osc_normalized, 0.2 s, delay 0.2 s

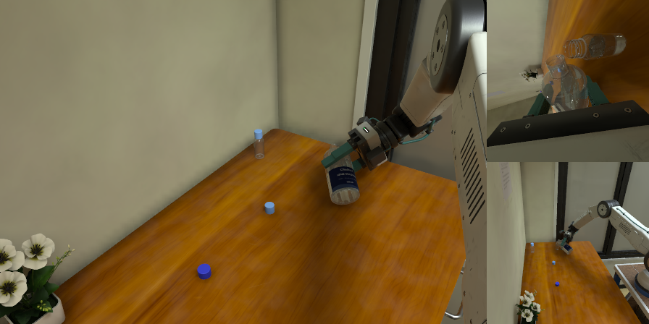R 647 -569 64, 55 69 -47, -14 -48 -87, 59. Camera 341 92 579, 55 -63 -56, -78 -62 -7

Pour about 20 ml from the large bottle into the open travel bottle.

[0.008, 0.069, 0.101, -0.043, -0.038, -0.001, -0.01]
